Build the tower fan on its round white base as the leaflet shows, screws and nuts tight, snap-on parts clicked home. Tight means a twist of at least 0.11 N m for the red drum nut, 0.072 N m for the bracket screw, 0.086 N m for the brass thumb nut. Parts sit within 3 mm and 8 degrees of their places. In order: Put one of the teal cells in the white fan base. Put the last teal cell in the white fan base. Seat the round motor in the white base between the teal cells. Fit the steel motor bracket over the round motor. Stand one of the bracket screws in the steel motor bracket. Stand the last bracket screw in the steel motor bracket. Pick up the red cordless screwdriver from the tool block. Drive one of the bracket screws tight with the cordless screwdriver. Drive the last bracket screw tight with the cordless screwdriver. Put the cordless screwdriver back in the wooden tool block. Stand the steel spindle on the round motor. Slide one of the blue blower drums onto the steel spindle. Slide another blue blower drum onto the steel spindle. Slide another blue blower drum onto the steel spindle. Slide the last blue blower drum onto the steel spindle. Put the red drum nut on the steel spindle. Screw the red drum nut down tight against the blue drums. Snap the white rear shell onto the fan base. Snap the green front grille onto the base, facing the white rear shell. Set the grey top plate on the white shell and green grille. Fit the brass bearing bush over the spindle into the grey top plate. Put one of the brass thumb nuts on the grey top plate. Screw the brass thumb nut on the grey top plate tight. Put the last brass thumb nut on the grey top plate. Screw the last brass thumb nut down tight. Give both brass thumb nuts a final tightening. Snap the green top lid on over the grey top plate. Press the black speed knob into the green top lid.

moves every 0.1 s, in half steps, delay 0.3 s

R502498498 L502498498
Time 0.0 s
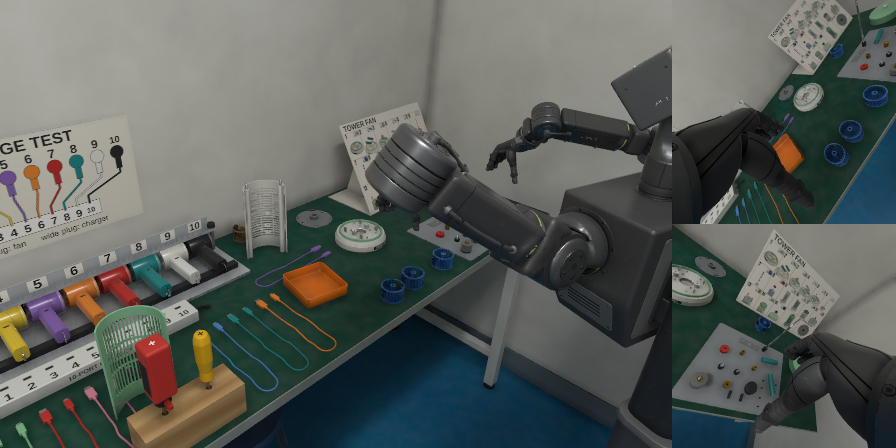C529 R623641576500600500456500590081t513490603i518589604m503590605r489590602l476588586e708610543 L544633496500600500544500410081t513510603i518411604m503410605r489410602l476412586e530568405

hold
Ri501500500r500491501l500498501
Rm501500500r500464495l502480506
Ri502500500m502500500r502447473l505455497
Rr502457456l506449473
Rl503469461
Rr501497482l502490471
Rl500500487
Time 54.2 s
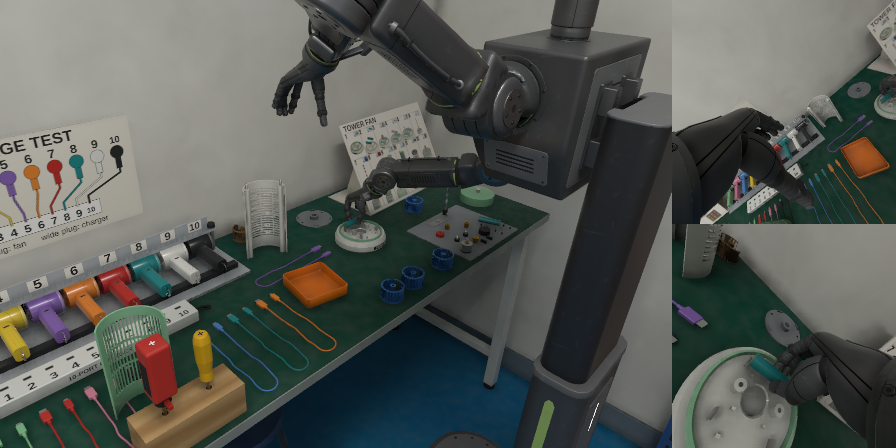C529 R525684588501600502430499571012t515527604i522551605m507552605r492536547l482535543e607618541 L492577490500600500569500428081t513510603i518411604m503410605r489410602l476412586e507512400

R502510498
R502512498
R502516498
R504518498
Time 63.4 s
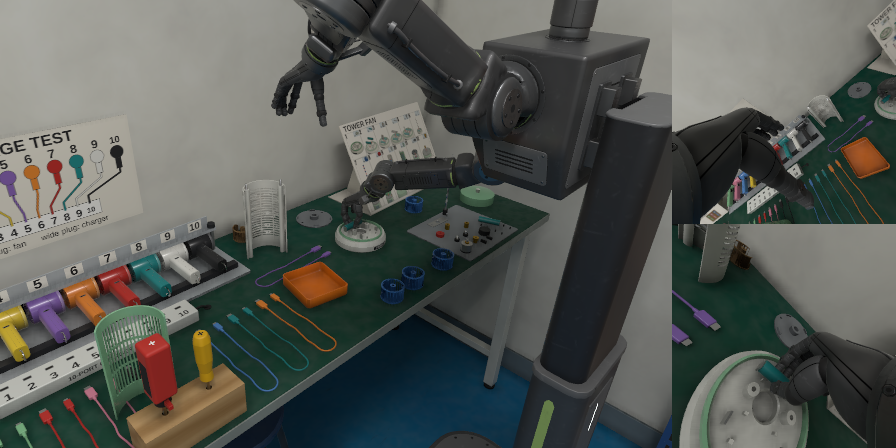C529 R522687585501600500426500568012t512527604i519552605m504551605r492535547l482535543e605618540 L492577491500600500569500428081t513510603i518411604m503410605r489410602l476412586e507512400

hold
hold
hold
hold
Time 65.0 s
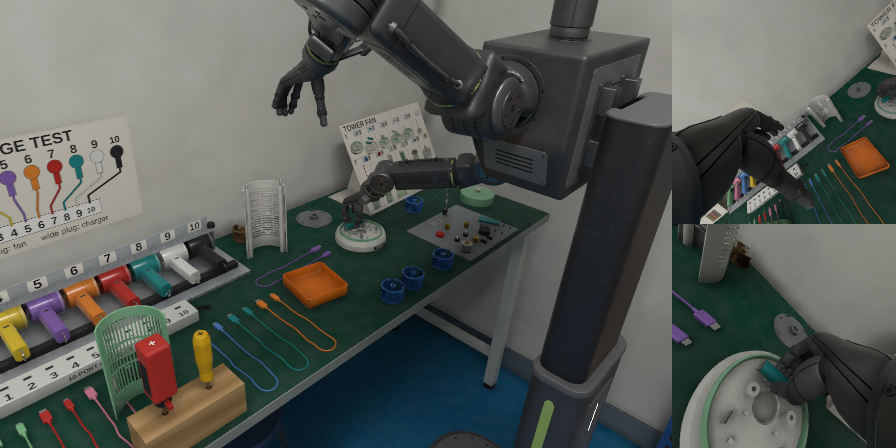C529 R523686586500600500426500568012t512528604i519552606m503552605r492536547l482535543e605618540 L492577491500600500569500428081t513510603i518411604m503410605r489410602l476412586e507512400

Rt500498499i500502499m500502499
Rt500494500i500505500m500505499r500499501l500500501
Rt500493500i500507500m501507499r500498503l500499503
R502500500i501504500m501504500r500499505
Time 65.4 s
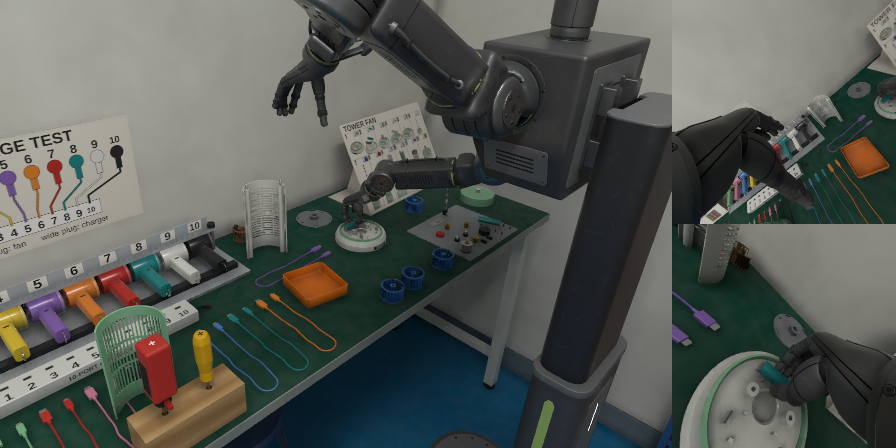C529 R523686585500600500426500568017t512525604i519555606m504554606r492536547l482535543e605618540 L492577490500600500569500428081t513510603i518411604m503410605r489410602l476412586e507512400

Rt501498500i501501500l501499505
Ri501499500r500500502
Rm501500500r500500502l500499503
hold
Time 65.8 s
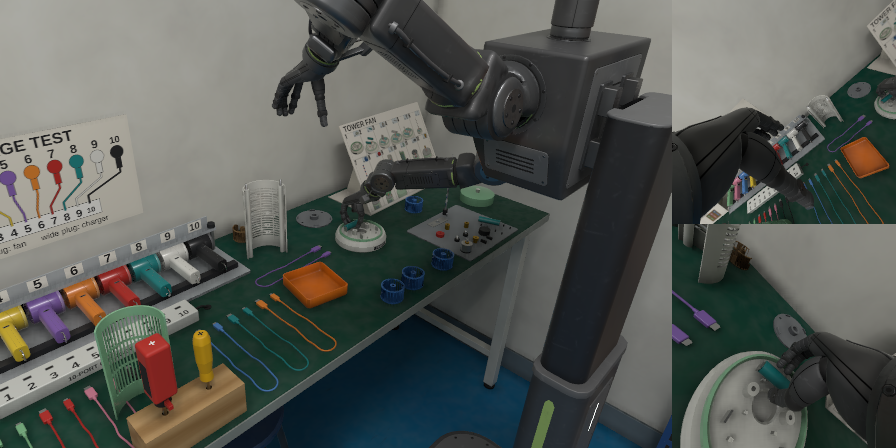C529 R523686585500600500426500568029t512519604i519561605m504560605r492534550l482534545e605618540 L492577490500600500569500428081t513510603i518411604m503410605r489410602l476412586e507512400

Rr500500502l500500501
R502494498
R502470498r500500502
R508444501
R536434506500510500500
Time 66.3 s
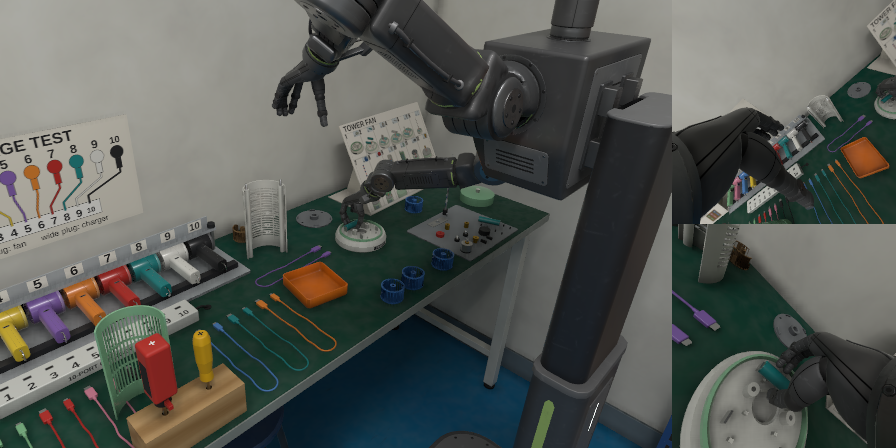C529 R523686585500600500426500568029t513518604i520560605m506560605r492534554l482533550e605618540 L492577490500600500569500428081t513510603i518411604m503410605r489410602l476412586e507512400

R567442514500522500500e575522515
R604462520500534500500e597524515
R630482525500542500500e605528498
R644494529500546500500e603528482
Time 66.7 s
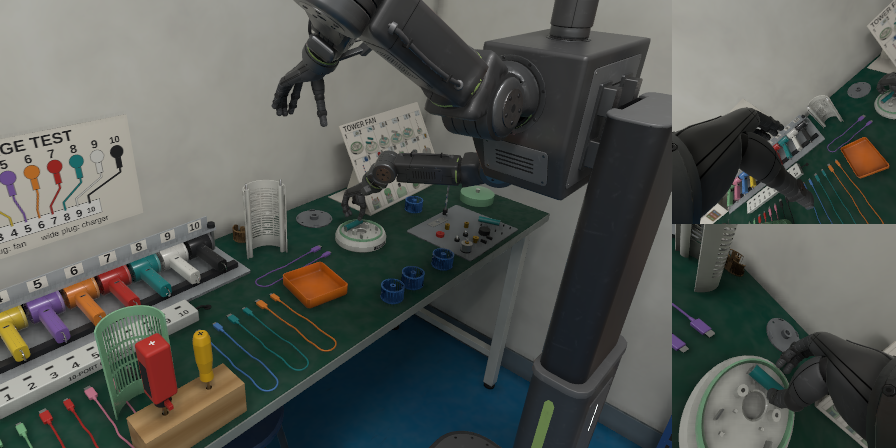C529 R524680586500600500427500568029t513519604i520560605m506560605r492534555l482533550e609619541 L492577490500600500569500428081t513510603i518411604m503410605r489410602l476412586e507512400

R652500530500550500500
R653502532500550500500
R653502532500552498500
R653502532500552498500
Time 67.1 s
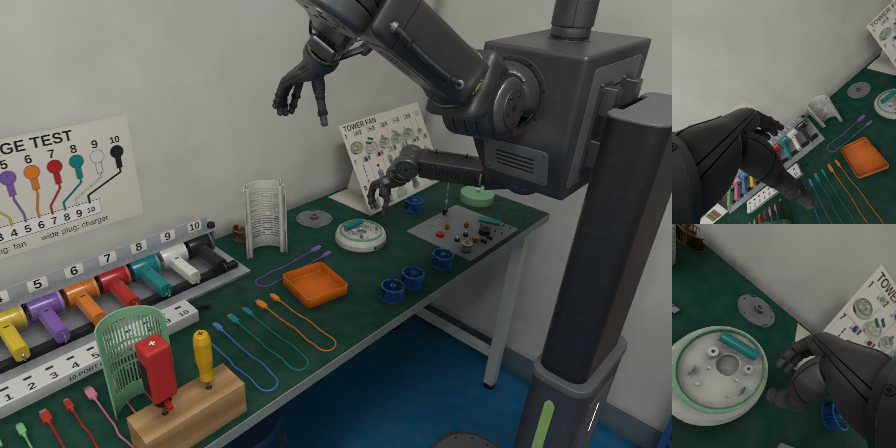C529 R545675590500600500446500584029t513519604i520560605m506560605r492534555l482533550e625624541 L492577490500600500569500428081t513510603i518411604m503410605r489410602l476412586e507512400

R653502532500552498500
R653502532500552498500
R655502532500552498500
R654502530500552498500e571492476
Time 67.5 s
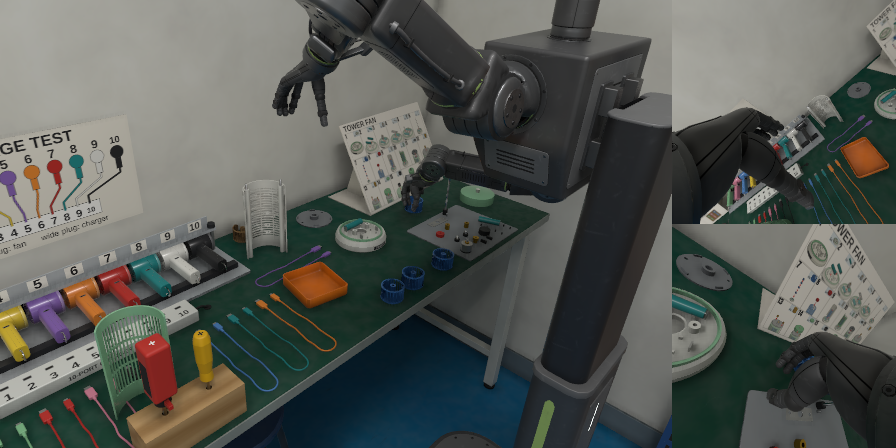C529 R569675595500600500471500596029t513519604i520560605m506560605r492534555l482533550e640627536 L492577490500600500569500428081t513510603i518411604m503410605r489410602l476412586e507512400

R654502530500552498500
R654502530500550498500
R653502532500550498500
R653502532500552500500
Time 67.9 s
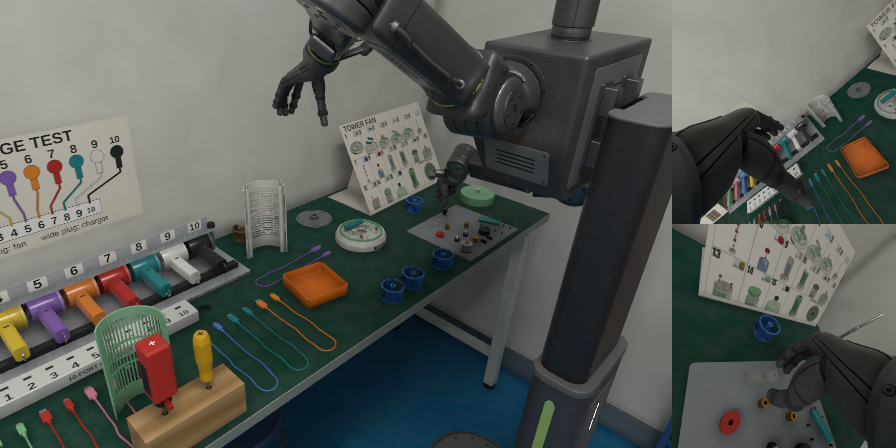C529 R593676600500600500500500600029t513519604i520560605m506560605r492534555l482533550e653626531 L492577490500600500569500428081t513510603i518411604m503410605r489410602l476412586e507512400

R648506529502550498500
R620526522502540498500
R587546516500528498500e513498495
R549542508500516498500
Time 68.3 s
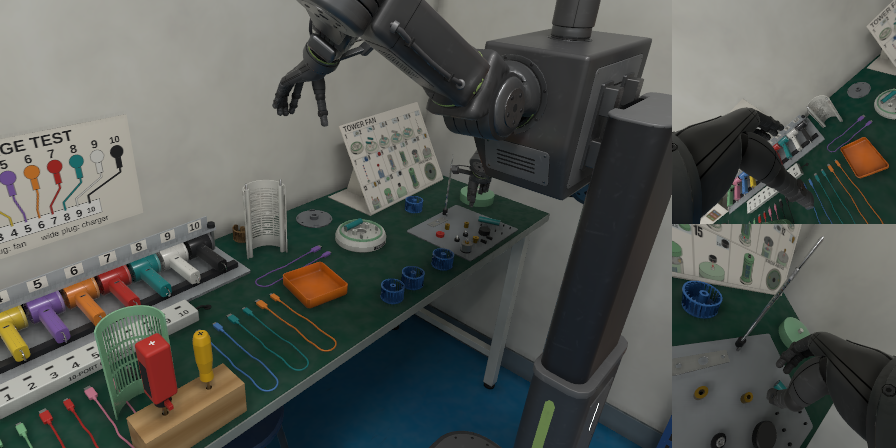C529 R617676605500600499528501596029t513519604i520560605m506560605r492534555l482533550e662625528 L492577491500600500569500428081t513510603i518411604m503410605r489410602l476412586e507512400

R526526503
hold
R504502498500502500500
R502500498
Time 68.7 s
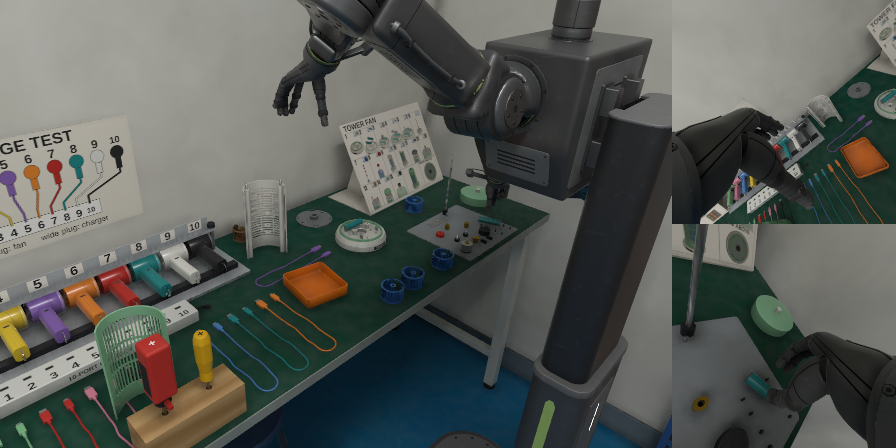C529 R631682608500600500542500591029t513519604i520560605m506560605r492534555l482533550e665624526 L493577491500600500569500428081t513510603i518411604m503410605r489410602l476412586e507512400

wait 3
R498502498
hold
R500502498
hold
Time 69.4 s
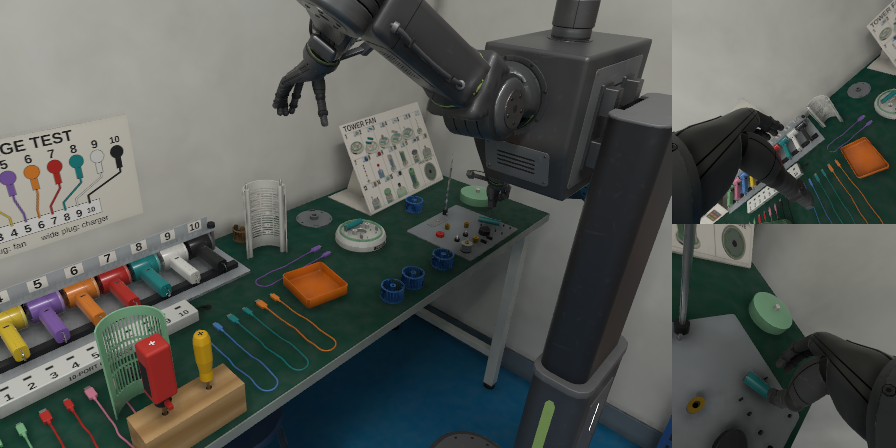C529 R631682608500600500543500590029t513519604i520560605m506560605r492534555l482533550e665624526 L492577491500600500569500428081t513510603i518411604m503410605r489410602l476412586e507512400

R502500500
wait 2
R502516498t500497500i500503500m500503500
R506532497
R507544495
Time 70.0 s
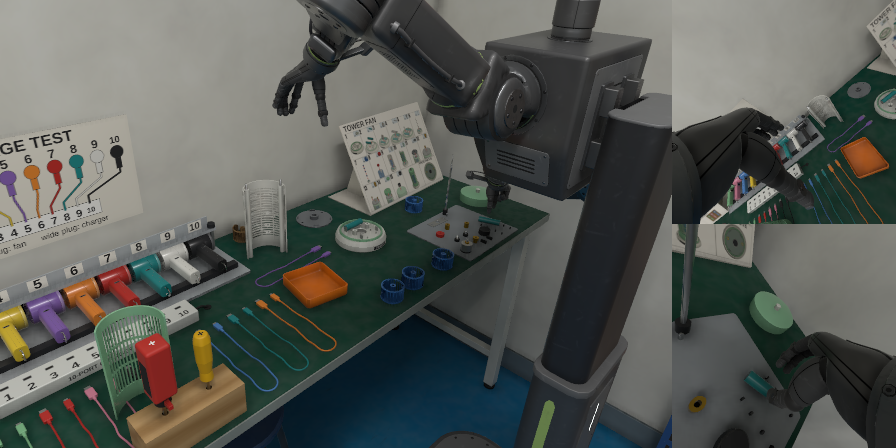C529 R631683608500600500543500590029t513519604i520560605m506560605r492534555l482533550e665624526 L492577491500600500569500428081t513510603i518411604m503410605r489410602l476412586e507512400

R506544497
R504540496
R502532498
R500522498
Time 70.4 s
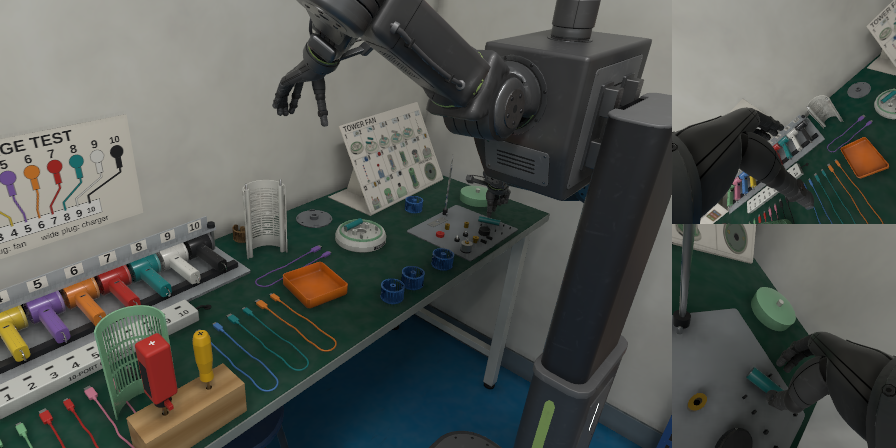C529 R632687608500600500543500590034t513516604i520563605m506563605r492534555l482533550e664625526 L492577491500600500569500428081t513510603i518411604m503410605r489410602l476412586e507512400

hold
hold
R502500498
hold
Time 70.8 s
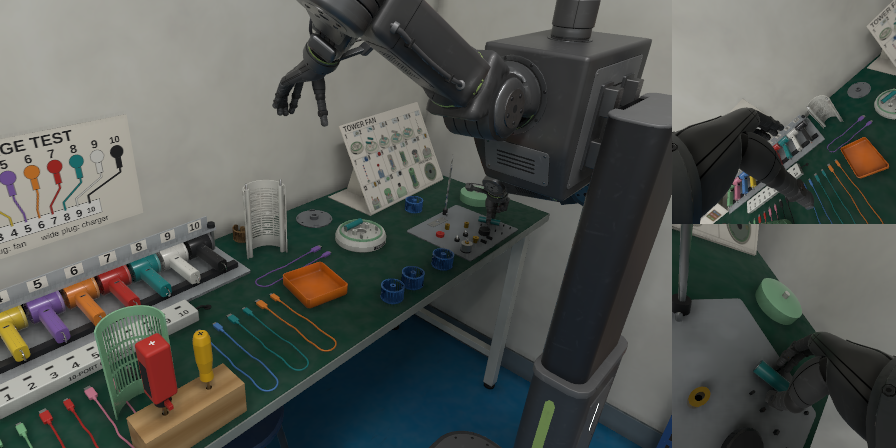C529 R632693608500600500543500590035t513516604i520563605m506563605r492534555l482533550e662625526 L492577491500600500569500428081t513510603i518411604m503410605r489410602l476412586e507512400

hold
Rt500504500i500495500m500495500
hold
Ri500495500m500495500
Rt500503500i500495500m500495500
Rt500503501i500495500m500495500
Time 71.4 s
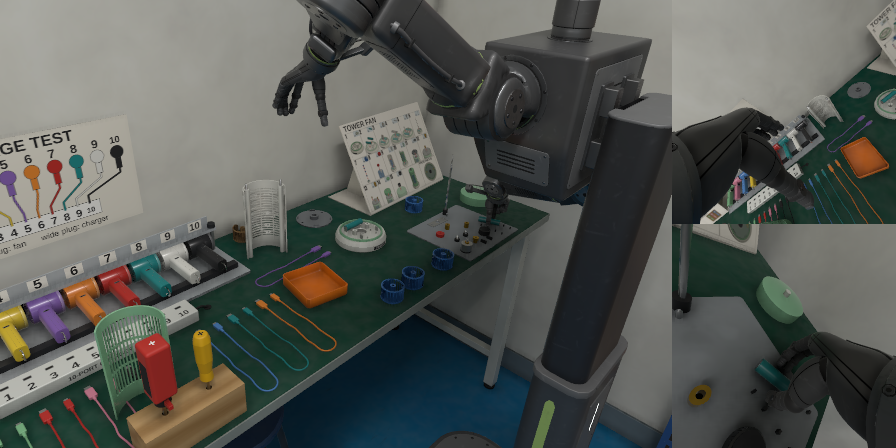C529 R632693608500600500543500590034t513516604i520563605m506563605r492534555l482533550e662626526 L492577491500600500569500428081t513510603i518411604m503410605r489410602l476412586e507512400

Ri500494500m500495500
Rt500504500i499494500m500495500
Rt500505500i499494500m500495500
Rt500505500i500494500m500495500
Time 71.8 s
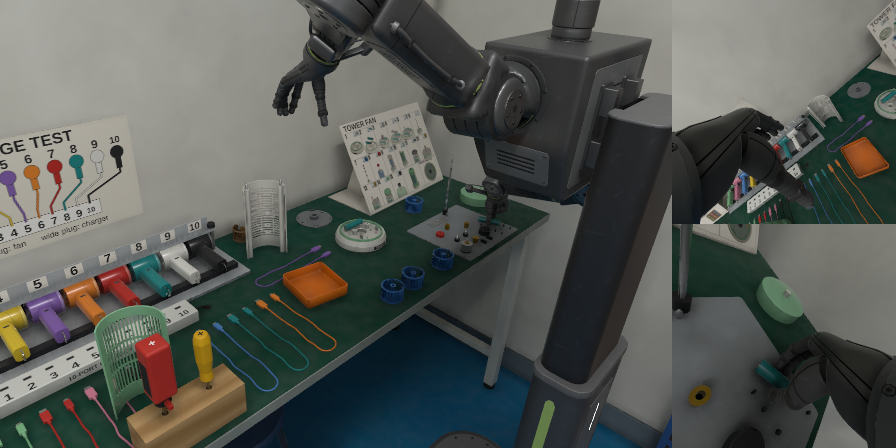C529 R632693608500600500543500590022t513521604i521556606m506555605r492534555l482533550e662626526 L492577491500600500569500428081t513510603i518411604m503410605r489410602l476412586e507512400

Rt500508498i499495498m499496498
Rt502525490i498488495m499489494r500500498l500500498
Rt505539479i496481490m499483489
Rt506541475i496479489m499481488r500500498l501500498
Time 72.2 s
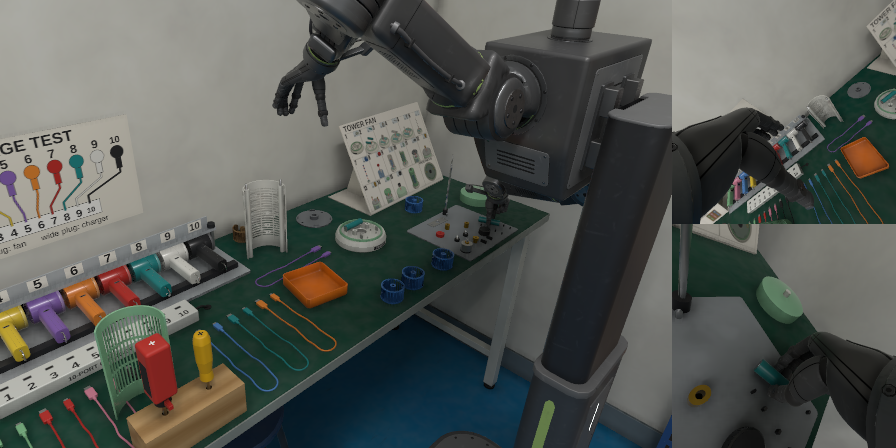C529 R632693608500600500543500590015t513523605i520551606m506551606r492534555l482533550e662626526 L493577491500600500569500428081t513510603i518411604m503410605r489410602l476412586e507512400

Rt506541475i495478489m499479488r500500498l501501498
Rr500500498
Ri495477489r500500498l500500498
Rr500500498l500500498
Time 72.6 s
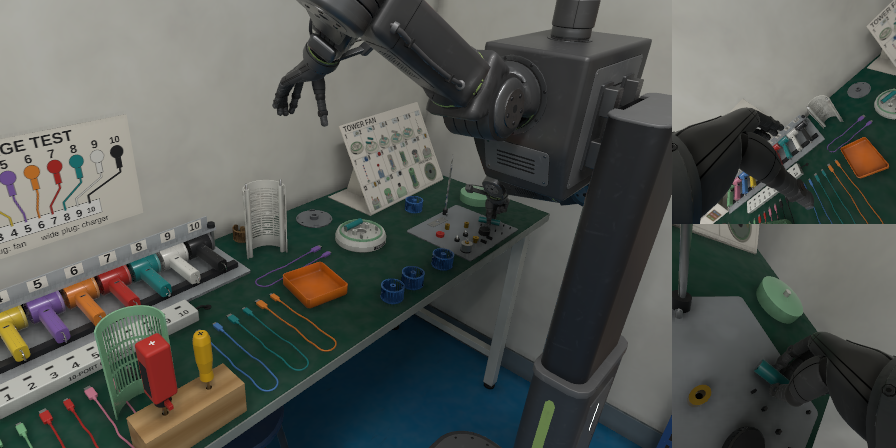C529 R632693608500600500543500590012t512525604i521549605m503550605r492534553l482533548e662626526 L492577491500600500569500428081t513510603i518411604m503410605r489410602l476412586e507512400

hold
R500494498t506540476m498478487r500500498l500500498
R500478498
R498460498
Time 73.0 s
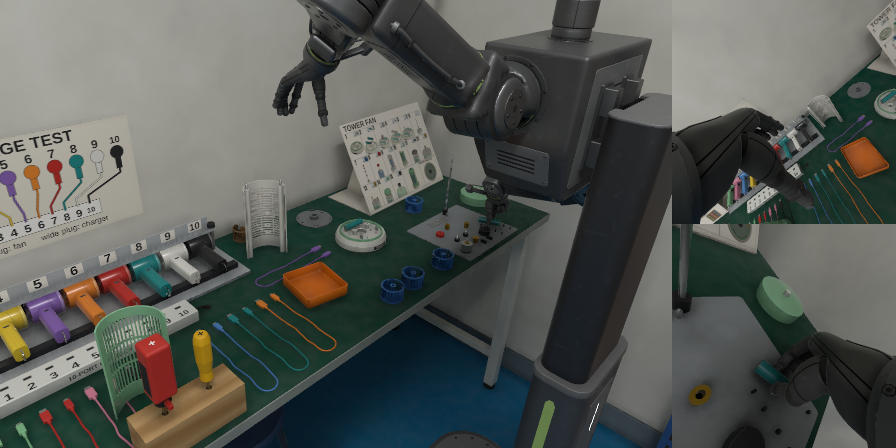C529 R632693608500600500543500590012t513526604i521550606m506550605r492534551l482534546e662626526 L492577491500600500569500428081t513510603i518411604m503410605r489410602l476412586e507512400

R487442494500496500500r500501498l500501499
R465432488500488502500e518492500
R428444475500474502500e508496501
R394464463500460500500e494500503
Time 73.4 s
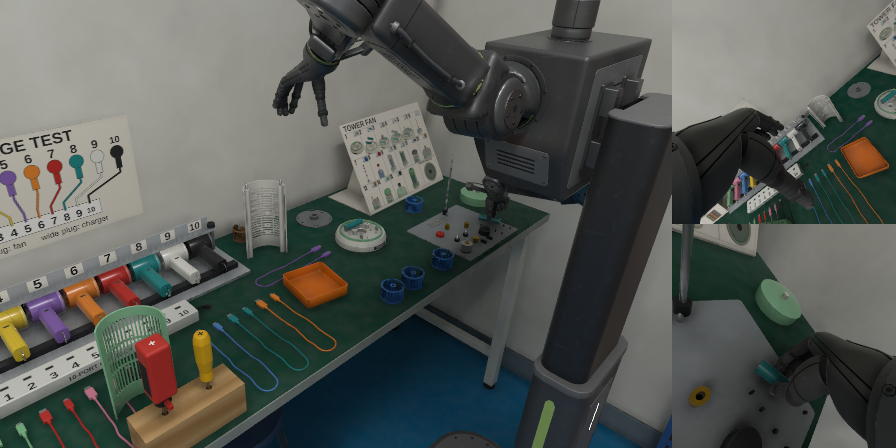C529 R632691608500600500543500590012t513526604i520550606m505550605r492534549l482534544e662625525 L492577491500600500569500428081t513510603i518411604m503410605r489410602l476412586e507512400

R370480457500452500500r499501499
R360484453500448500500
R357486451500446502500
R357488449500446502500
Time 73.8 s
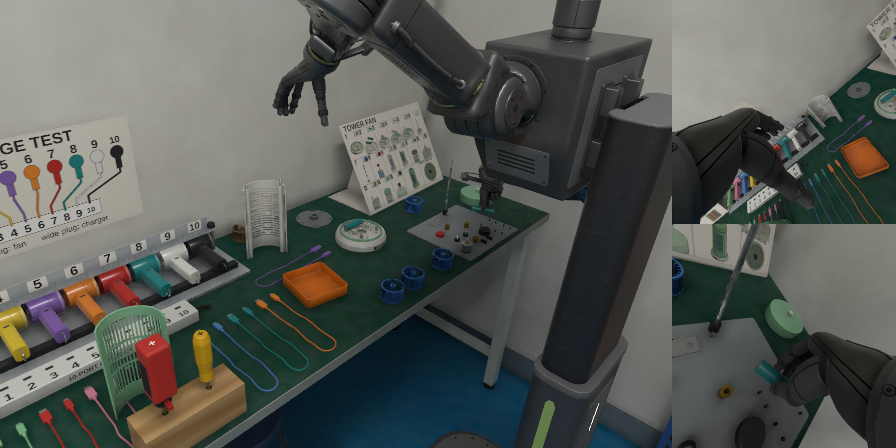C529 R622682605500600500532500595012t513526604i520550606m505550605r492535547l482535543e664625525 L493577491500600500569500428081t513510603i518411604m503410605r489410602l476412586e507512400

R357488451500446502500
R357488451500446502500e447508526
R355488451498446502500e442506529
R355488451498446502500e436504531
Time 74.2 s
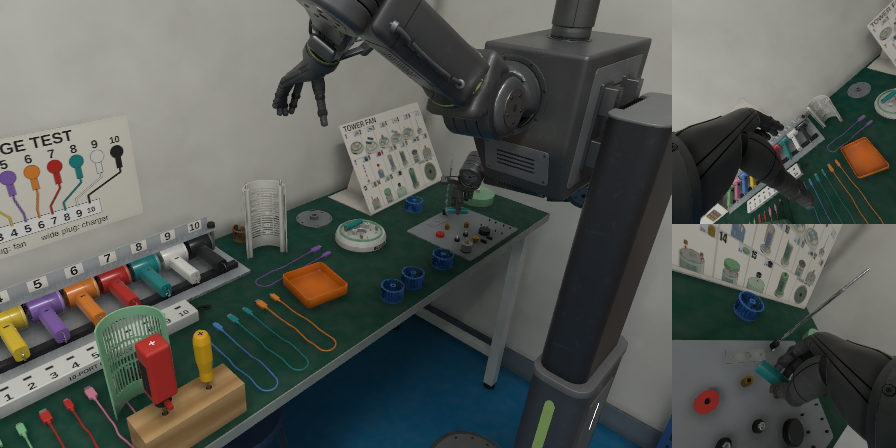C529 R599680597500600500503500600012t513526604i520550606m505550605r491536547l482535543e658626527 L492577491500600500569500428081t513510603i518411604m503410605r489410602l476412586e507512401

R355488453500446502500e428502530
R357488453500446502500
R357486451500446502500
R357486451500446502500
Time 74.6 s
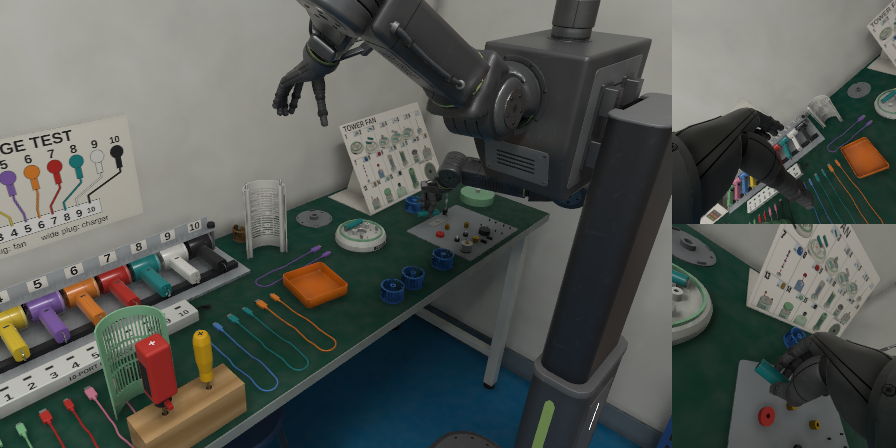C529 R576678589500600500474500596012t513526604i520550606m505550605r491536547l482535543e649628531 L492577490500600500569500428081t513510603i518411604m503410605r489410602l476412586e507512400

R362490454500448502500
R372496457498452502500
R407516469500464502500i495476488r500501500e432480528
R442534481500476502500e457482527
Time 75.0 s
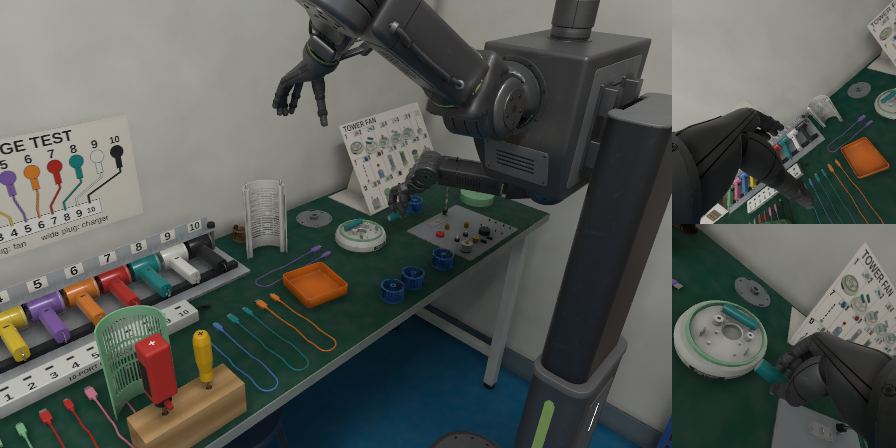C529 R552676582501600500446500584012t513526604i520550606m505550605r491536547l482535543e636627535 L492577490500600500569500428081t513510603i518411604m503410605r489410602l476412586e507512400

R475534491e477486521
hold
hold
hold
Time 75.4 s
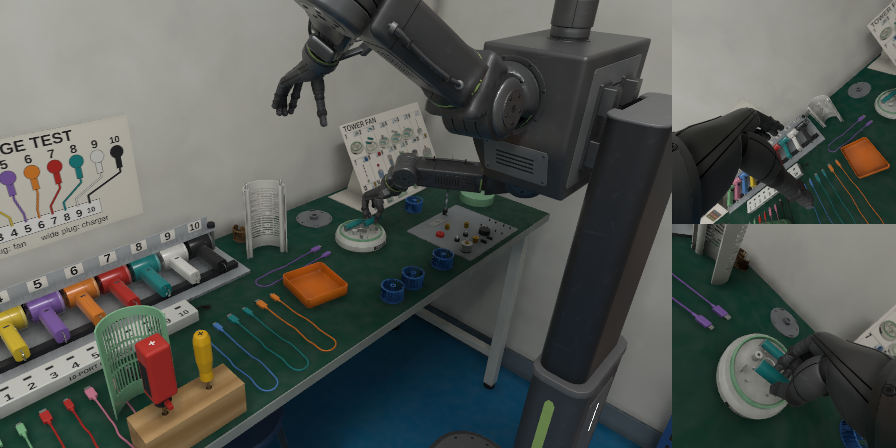C529 R535678576501600500429501570012t513526604i520550606m505550605r491536547l482535543e624625539 L492577490500600500569500428081t513510603i518411604m503410605r489410602l476412586e507512400

hold
hold
R502500502484484514500
R503502506473472525500
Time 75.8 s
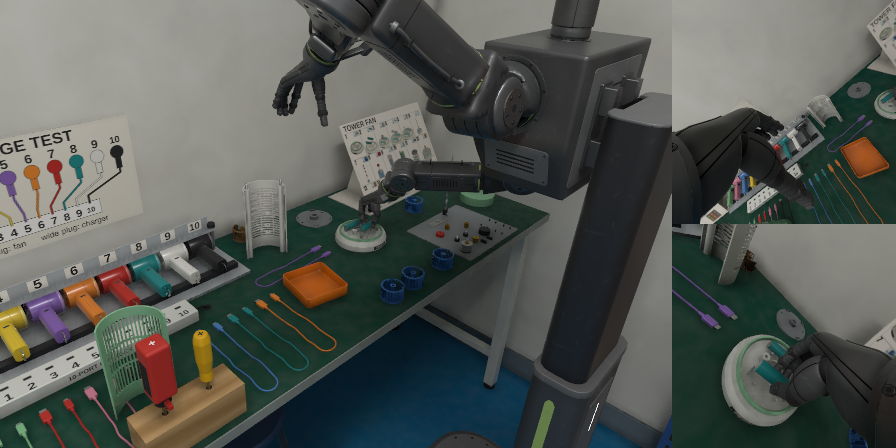C529 R534681576500600500427500569012t513526604i520550606m505550605r491536547l482535543e623624540 L492577490500600500569500428081t513510603i518411604m503410605r489410602l476412586e507512400

R505500509475474525500
R505496509
hold
hold
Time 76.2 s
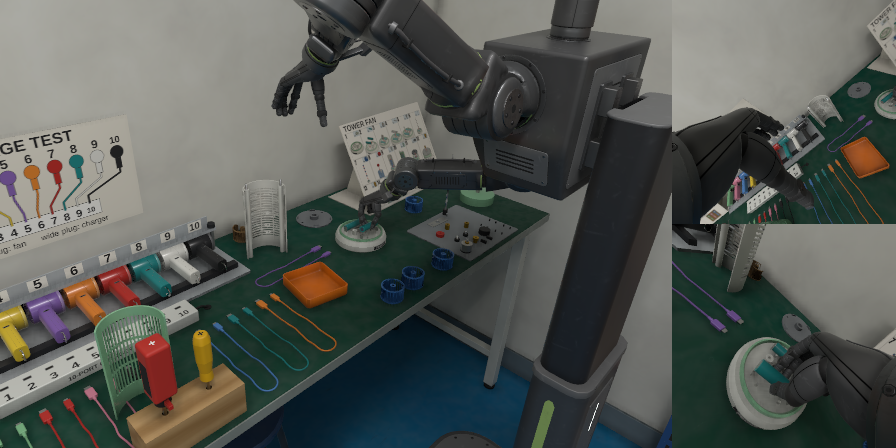C529 R534682576493599491421501562012t513526604i520550606m505550605r491536547l482535543e625623543 L492577490500600500569500428081t513510603i518411604m503410605r489410602l476412586e507512400

hold
hold
R502506498500498500500
R502512498
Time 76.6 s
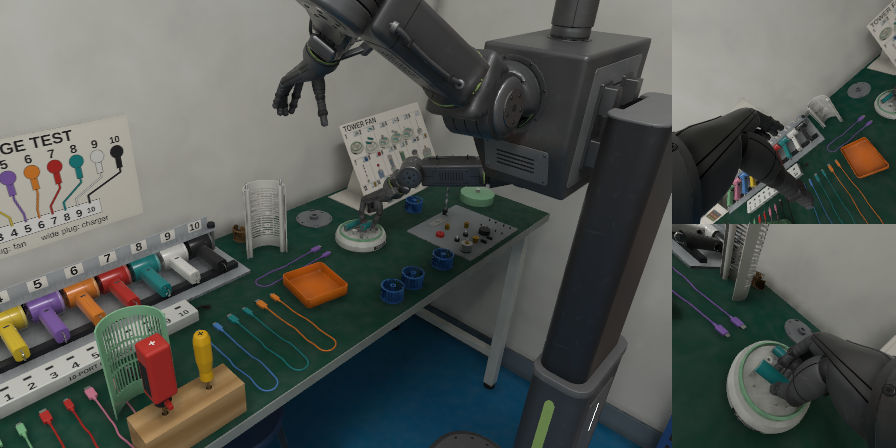C529 R534681576489598486419499559012t513526604i520550606m505550605r491536547l482535543e627622546 L492577491500600500569500428081t513510603i518411604m503410605r489410602l476412586e507512400

R502514498
R502512498
R502510498
R502510498
